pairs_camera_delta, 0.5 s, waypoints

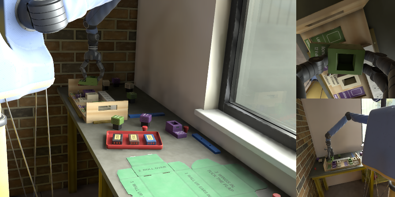R -367 -142 2202, -7 95 29, 100 7 0, 66, tips 0 -44 176, 15 44 178, -15 44 178. Base. Camera 1518, 6 -96 -28

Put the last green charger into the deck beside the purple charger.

position x=-38 y=-1 z=+31 rotation rx=+1.5 ry=-18.8 rz=-5.8 grip=-15 thumb thumb_x=+0 thumb_y=+25 thumb_z=-5 index index_x=+0 index_y=-20 index_z=-4 middle middle_x=+0 middle_y=-19 middle_z=-3 | base forward=+0 left=+0 turn_left=+0.0
